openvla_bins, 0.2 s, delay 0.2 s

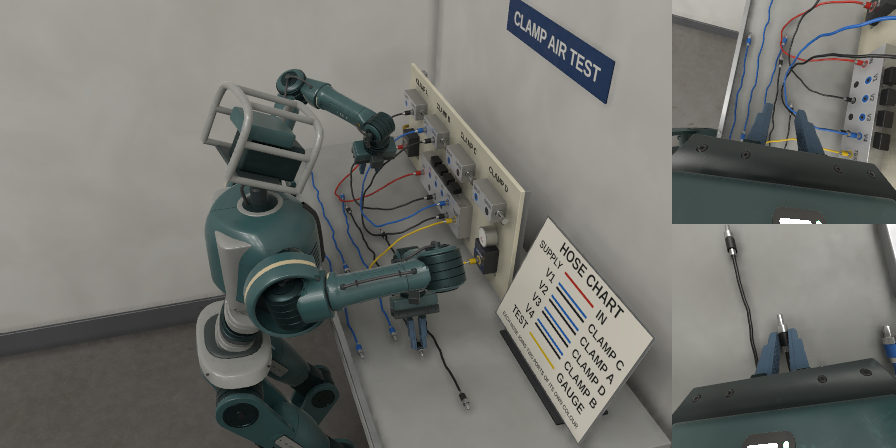R 203 292 1647, 13 99 10, -98 14 -15, 14. L 94 -156 1877, -8 42 90, 98 -15 16, 32. Base. Camera 1228, -4 -82 -58

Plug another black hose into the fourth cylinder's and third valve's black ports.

134 146 100 127 126 128 0 131 162 142 128 128 128 75 128 128 128
